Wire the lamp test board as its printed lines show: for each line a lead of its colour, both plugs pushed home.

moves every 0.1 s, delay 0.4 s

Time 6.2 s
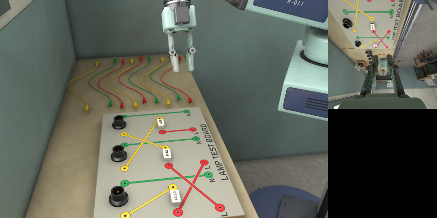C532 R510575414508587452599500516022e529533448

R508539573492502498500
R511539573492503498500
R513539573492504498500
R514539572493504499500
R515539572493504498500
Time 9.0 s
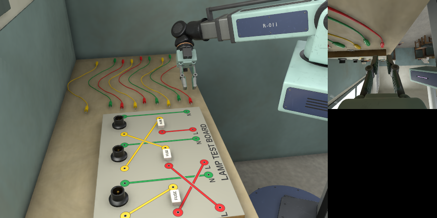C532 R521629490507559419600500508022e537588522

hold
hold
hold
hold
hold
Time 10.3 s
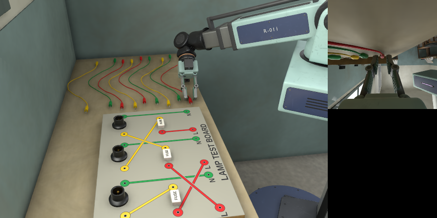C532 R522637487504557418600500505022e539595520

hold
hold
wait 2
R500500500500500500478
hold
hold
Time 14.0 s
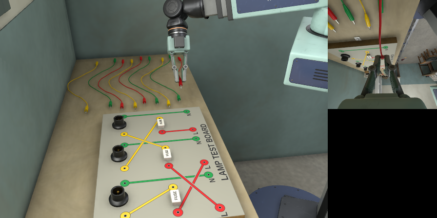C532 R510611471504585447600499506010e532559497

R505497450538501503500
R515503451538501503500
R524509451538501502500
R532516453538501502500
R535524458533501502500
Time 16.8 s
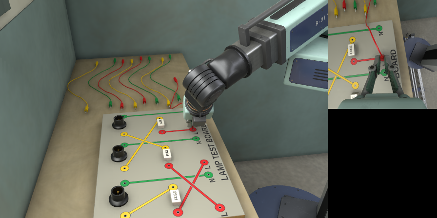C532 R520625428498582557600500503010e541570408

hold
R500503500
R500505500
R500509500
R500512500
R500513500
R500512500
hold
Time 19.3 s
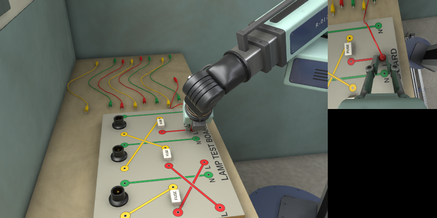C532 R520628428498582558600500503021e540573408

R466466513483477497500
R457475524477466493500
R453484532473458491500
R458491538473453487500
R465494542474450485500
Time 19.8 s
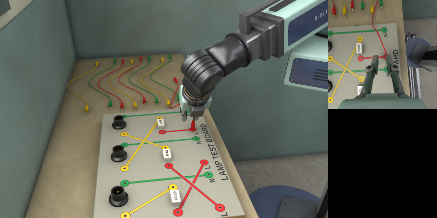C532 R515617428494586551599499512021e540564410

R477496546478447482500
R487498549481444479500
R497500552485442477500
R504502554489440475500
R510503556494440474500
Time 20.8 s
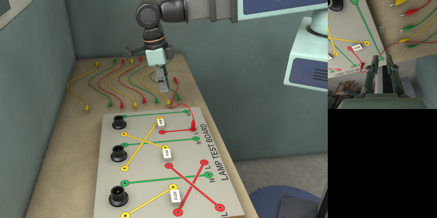C532 R499612462521598499508499600021e514552461

R515512561519439480500
R514513561522439484500
R513514559524440488500
R512515556524442492500
R509516549522450495500
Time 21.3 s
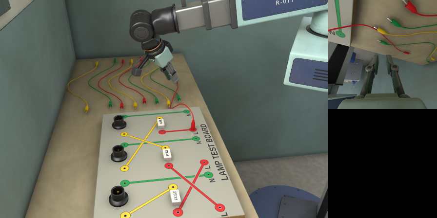C532 R506616485539585535433500574021e508561464

R506517540518459498500
R503516528513471499500
R501514517
R500510508504491500500
hold
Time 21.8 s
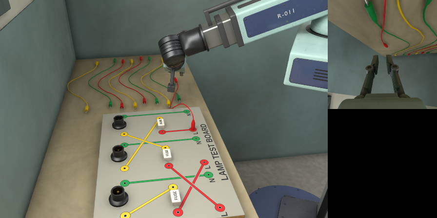C532 R511622508506564576400500509021e528575463

hold
hold
hold
hold
hold
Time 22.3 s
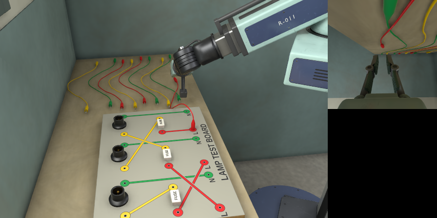C532 R511627514491557581401501488021e539582466

R500501504500499501500
R499504508500497501500
R499509515500495500500
R498514521500492500500
R498519523500492500500
R498521523500492500500
R498520517
R498518511
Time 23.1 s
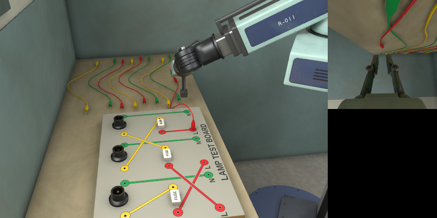C532 R511628516488557581401500486021e540583468

R499513505
R499508502500500500479
R500504501
hold
R500501500
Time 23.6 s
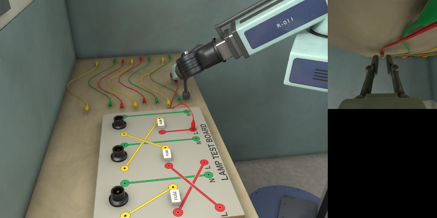C532 R510635523481557580403500477021e542589474

hold
hold
hold
hold
R500494499499500500500
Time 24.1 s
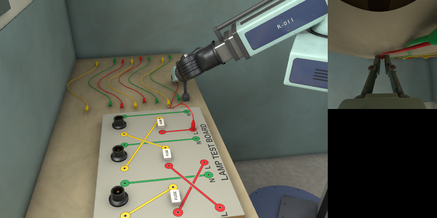C532 R510637524481557580403500477011e542591475

R499487497498502500500
R497475489496509499500
R495468479492518499500
R491463463486531500500
R488462448481542501500
R485464435477550503500
R482466426474555506500
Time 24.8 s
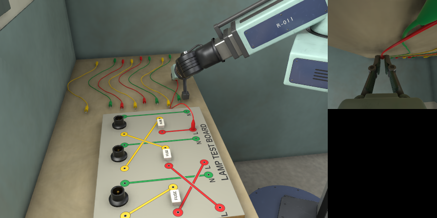C532 R510635524482558579402500478010e541588474

R481469423474558510500
R479470422475560514500
R478472422479561518500
R478474423482561521500
R478478423486561524500
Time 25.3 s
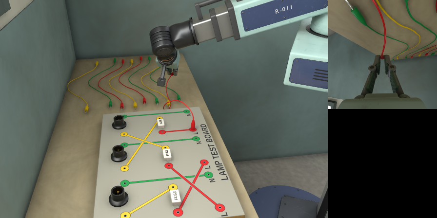C532 R505620504519576562405498532010e518569467

R479482425489561527500
R481487426493560530500
R485492428498559532500
R492499431503556533500
R498504435508553534500
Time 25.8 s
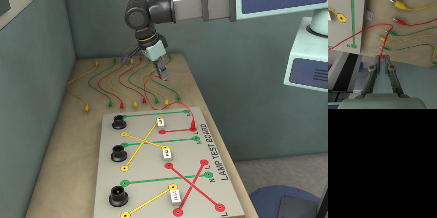C532 R498610477530593519451498587010e506552464

R507511441513548534500
R514516445517544534500
R518522453519537530500
R518526460519530525500
R514529472515522518500
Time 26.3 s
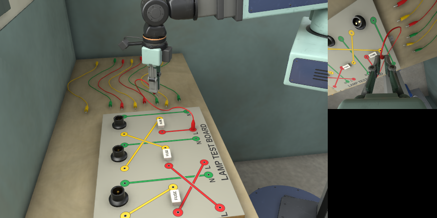C532 R491606449497600504528497596010e520547446

R509530483510514511500
R505526492
R503520497
R501513499
hold
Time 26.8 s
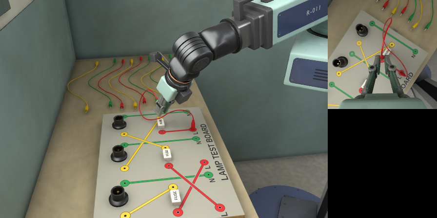C532 R497615428467586540576499565010e538560417

hold
hold
hold
hold
hold
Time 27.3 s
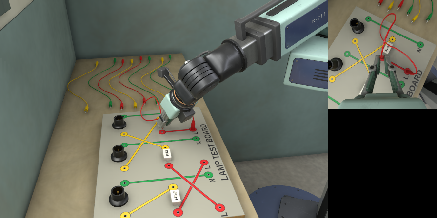C532 R499622426466582546580500560010e539568412

R500501500
R500503500
R501506500
R501508500
R501508500
R500507500
hold
R500503500500501500500
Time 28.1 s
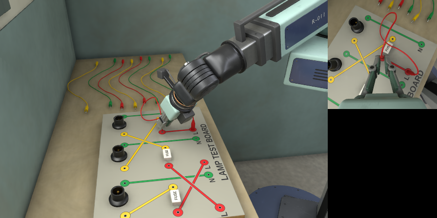C532 R499624426466582545580500560010e539569412

hold
hold
R500501500500500500500
hold
R500502500
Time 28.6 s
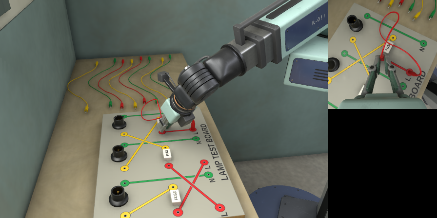C532 R499626426465582546580500560010e539571412

R500504500
R500507500
R500510500
R500512500
R500511500
R500511500
hold
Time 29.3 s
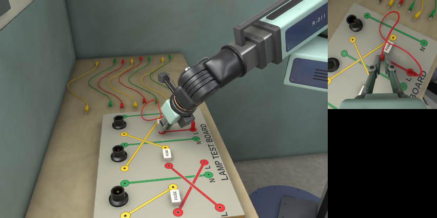C532 R499626426465582546580500560010e539572412

R500505500
R500502500
R500500500
hold
hold
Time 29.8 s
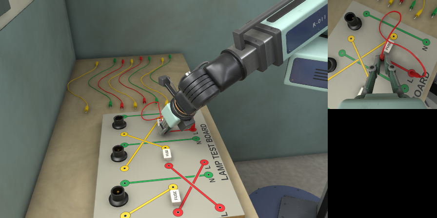C532 R499629426464581546580501560010e539574411

hold
R500500500500500500510
hold
hold
hold
hold
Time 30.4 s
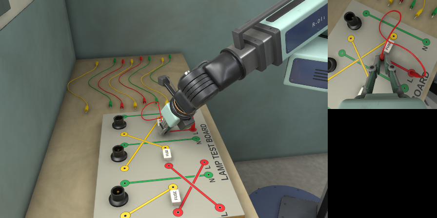C532 R499628426465582546580500560010e539573412

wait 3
R501493499
R502485499499500499500
R503473501497501498500
R504464507493503495500
R504461521486507491500
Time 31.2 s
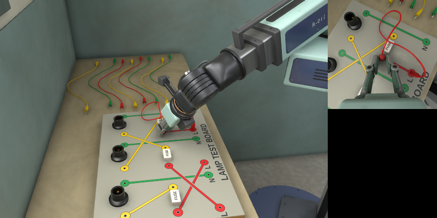C532 R499628426465582546580500560021e539573412

R503464535479510486500
R503475548473512483500
R503485554470513482500
R504493558468513483500
R505499559468513484500
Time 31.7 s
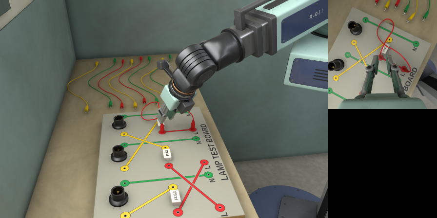C532 R500617429472588540582501557021e538563415

R507502561467512485500
R509506562467512486500
R510509564466511487500
R512513565465511488500
R512516567464511489500
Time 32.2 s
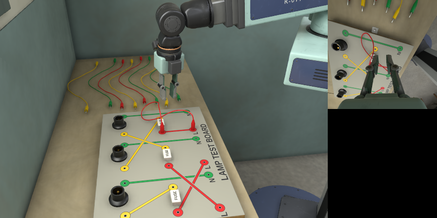C532 R501612448497600507590500543021e528552448

R513519568463511490500
R513522568463511491500
R512525565465511493500
R511526553471509495500
R509525539477507496500
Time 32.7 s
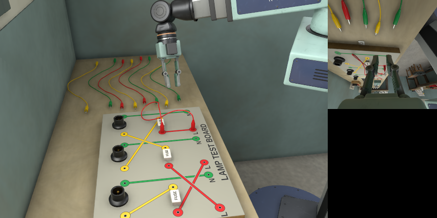C532 R506617476512589455596500526021e523559489

R506521522486504497500
R503516510492502498500
hold
R501505500
hold
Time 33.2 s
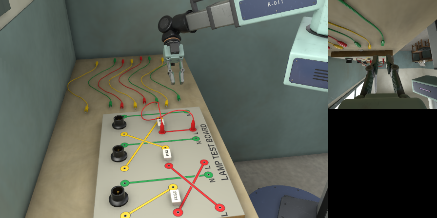C532 R510626497510561421599501513021e524581527

hold
hold
hold
hold
R500502496501501500500
R500506492501502500500
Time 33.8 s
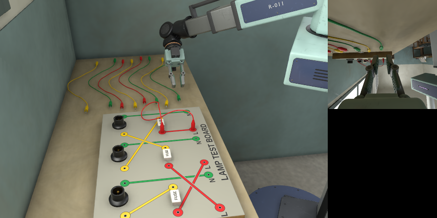C532 R511629499510557418599500512021e524587532

R501511487500503500500
R501516484500504500500
R500518485500504500500
R500518487
R500514492500502500500
R500509496500501500479
hold
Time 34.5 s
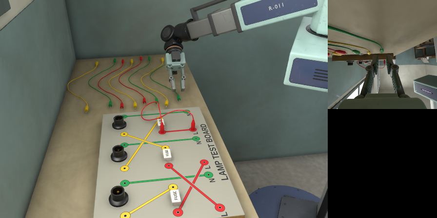C532 R511633495507557418600500509021e526589529

hold
R500501500
hold
hold
hold
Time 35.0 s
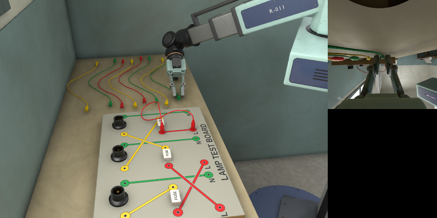C532 R511637492505557418600500507011e527594526

hold
R500494499501500500500
R499486497502500500500
R498472489506500500500
R495460480510500501500
R492451466517500501500
R488447454524500502500
R486448442530499503500
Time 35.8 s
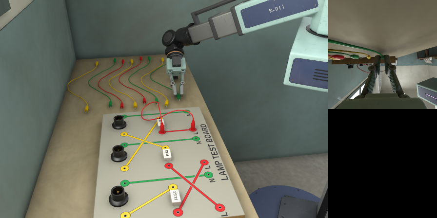C532 R511635492505558419600500507010e527592526

R484451436534499503500
R485459434536499504500
R487467435536499504500
R491476437535499505500
R497484439534498505500
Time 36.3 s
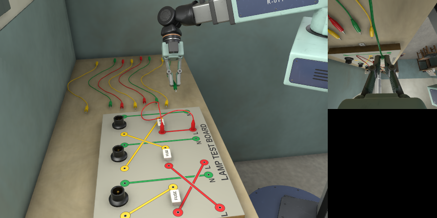C532 R507616477505579439600499508010e526568506

R501490441534498505500
R508496443534497504500
R515502445534497504500
R521508446534496505500
R529514447534495505500
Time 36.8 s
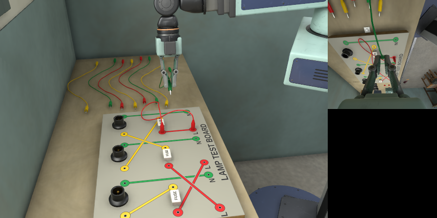C532 R503606454502598479600500509010e526547465

R536520448533494506500
R537525454530495505500
R534530462525495505500
R525531474518497503500
R516531484510498502500
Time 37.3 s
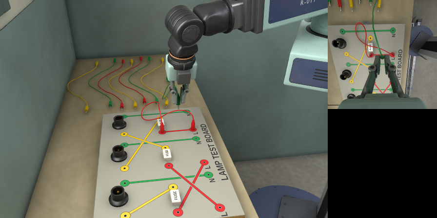C532 R510607430496595530599500515010e534549426

R508525492
R503519497
R501512499
R500506500500500500500
hold
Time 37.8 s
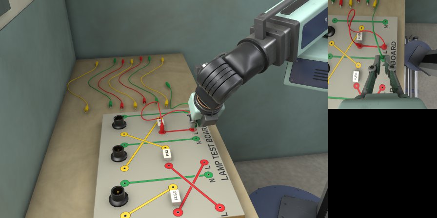C532 R521619417488582556598500520010e546564401

hold
hold
hold
hold
R501501500
R501503500
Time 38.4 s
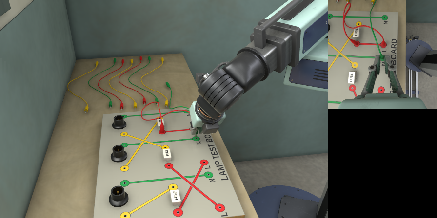C532 R521623417488582556598500520010e547568400

R501505500
R501507500
R501507500
R501506500
R500504500
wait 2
R500501500500500499500
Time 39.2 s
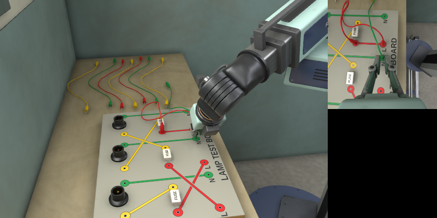C532 R522624417488582556598500520010e547570400

hold
hold
R500503500
R500506500
R500509500
R500512500
